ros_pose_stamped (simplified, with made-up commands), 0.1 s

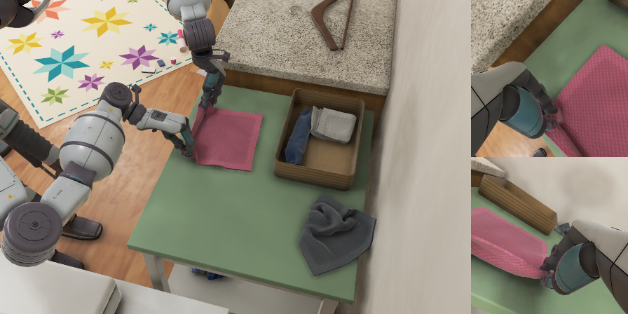R 642 7 47, 38 -1 -92, 92 -5 38, 0, tips 22 45 154, 32 64 155, 6 59 153. L 649 212 48, -13 -48 -87, -21 -84 50, 0, tips 19 -48 153, 29 -68 154, 5 -67 154. Camera 1004 -855 1079, -16 63 -76, 97 23 -1
right_pose: {position: {x: 0.6419, y: 0.0070, z: 0.0469}, orientation: {x: 0.710, y: 0.676, z: 0.137, w: 0.138}}
right_gripper: {position: 0.0000}
right_thumb: {thumb_x: 0.0225, thumb_y: 0.0449, thumb_z: 0.1542}
right_index: {index_x: 0.0321, index_y: 0.0638, index_z: 0.1554}
right_middle: {middle_x: 0.0057, middle_y: 0.0594, middle_z: 0.1534}
left_pose: {position: {x: 0.6492, y: 0.2122, z: 0.0477}, orientation: {x: 0.959, y: -0.117, z: -0.035, w: 0.256}}
left_gripper: {position: 0.0000}
left_thumb: {thumb_x: 0.0192, thumb_y: -0.0478, thumb_z: 0.1527}
left_index: {index_x: 0.0293, index_y: -0.0680, index_z: 0.1545}
left_middle: {middle_x: 0.0052, middle_y: -0.0666, middle_z: 0.1536}

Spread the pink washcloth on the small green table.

right_pose: {position: {x: 0.6240, y: 0.0068, z: 0.0372}, orientation: {x: 0.708, y: 0.676, z: 0.142, w: 0.145}}
right_thumb: {thumb_x: 0.0239, thumb_y: 0.0709, thumb_z: 0.1446}
right_index: {index_x: 0.0290, index_y: 0.0465, index_z: 0.1486}
right_middle: {middle_x: 0.0063, middle_y: 0.0547, middle_z: 0.1509}
left_pose: {position: {x: 0.6315, y: 0.2124, z: 0.0377}, orientation: {x: 0.958, y: -0.122, z: -0.036, w: 0.256}}
left_thumb: {thumb_x: 0.0239, thumb_y: -0.0681, thumb_z: 0.1455}
left_index: {index_x: 0.0296, index_y: -0.0547, index_z: 0.1495}
left_middle: {middle_x: 0.0058, middle_y: -0.0613, middle_z: 0.1513}
